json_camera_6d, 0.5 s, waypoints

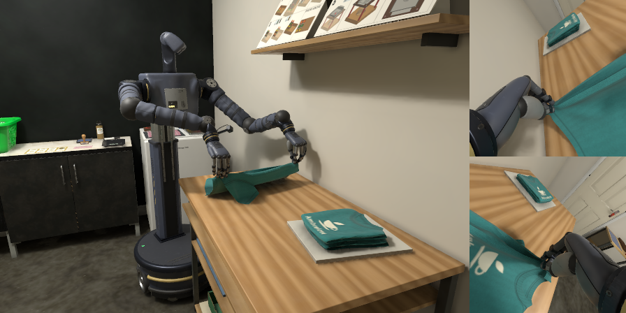R -45 71 1220, 4 98 21, 51 16 -85, 0, tips 16 38 125, 22 53 126, 4 52 127, -13 47 121, -28 49 110. L 280 20 1405, 4 98 20, -51 -16 84, 0, tips 14 -38 126, 21 -52 126, 3 -51 126, -12 -47 122, -28 -49 110. Base. Camera 1300, -1 -97 -26
{"right": {"position": [-0.045, 0.071, 1.220], "rotation": [0.861, -0.137, 0.489, 0.506, 0.157, -0.848], "gripper": 0.000, "thumb": [0.016, 0.038, 0.125], "index": [0.022, 0.053, 0.126], "middle": [0.004, 0.052, 0.127], "ring": [-0.013, 0.047, 0.121], "little": [-0.028, 0.049, 0.110]}, "left": {"position": [0.280, 0.020, 1.405], "rotation": [-0.858, 0.135, -0.495, -0.512, -0.157, 0.845], "gripper": 0.000, "thumb": [0.014, -0.038, 0.126], "index": [0.021, -0.052, 0.126], "middle": [0.003, -0.051, 0.126], "ring": [-0.012, -0.047, 0.122], "little": [-0.028, -0.049, 0.110]}, "base": [0.000, 0.000, 0.000]}

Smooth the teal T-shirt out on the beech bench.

{"right": {"position": [-0.054, 0.031, 1.216], "rotation": [0.872, -0.129, 0.473, 0.484, 0.078, -0.871], "gripper": 0.000, "thumb": [0.021, 0.081, 0.101], "index": [0.018, 0.026, 0.113], "middle": [0.005, 0.037, 0.119], "ring": [-0.012, 0.047, 0.122], "little": [-0.028, 0.049, 0.110]}, "left": {"position": [0.275, -0.019, 1.394], "rotation": [-0.868, 0.129, -0.479, -0.490, -0.072, 0.869], "gripper": 0.000, "thumb": [0.021, -0.082, 0.101], "index": [0.019, -0.027, 0.114], "middle": [0.005, -0.039, 0.119], "ring": [-0.012, -0.047, 0.122], "little": [-0.028, -0.049, 0.110]}, "base": [0.000, 0.000, 0.000]}
